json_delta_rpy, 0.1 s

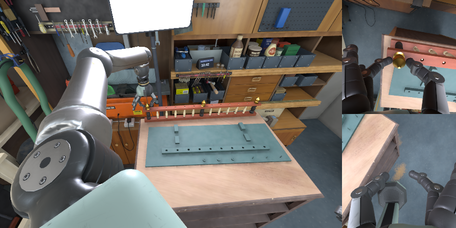R 533 -203 220, 43 -1 -90, -2 -100 0, 40, tips 0 -30 145, 23 102 129, 0 28 147, -23 103 129. L 476 691 137, 1 0 -100, 84 -54 1, 26, tips 0 23 144, 23 -86 142, 0 -21 146, -23 -81 144. Base. Head 48 42. Camera 111 64 704, 49 55 -67, 74 -67 0

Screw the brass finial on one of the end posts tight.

{"left": {"position": {"x": 0.3, "y": -0.4, "z": -0.1}, "rotation": {"roll": 0.0, "pitch": -0.1, "yaw": 12.7}, "grip": 0.27, "index": {"index_x": 0.0, "index_y": -2.1, "index_z": -1.2}, "ring": {"ring_x": 0.0, "ring_y": -1.7, "ring_z": -1.1}}}
